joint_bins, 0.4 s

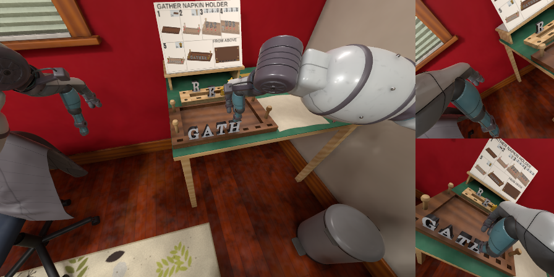R joints 105 62 -64 135 49 -88 68, 653 -208 117, 7 -1 -100, 100 -3 7, 29, tips 21 33 153, 30 82 155, 6 83 155. L joints 82 49 -27 120 48 -98 40, 730 279 136, 0 0 -100, -100 0 0, 119, tips 22 14 152, 30 -130 154, 6 -130 154. Torso joints 272. Base. Camera 256 -18 459, 65 -15 -75, -23 -97 0

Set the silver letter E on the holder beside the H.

133 114 128 101 129 133 113 62 128 128 128 128 128 128 128 128 128 128 128 128 128 128 128 128 255 128 128 128 128 128 128 128 128 128 127 128 128 128
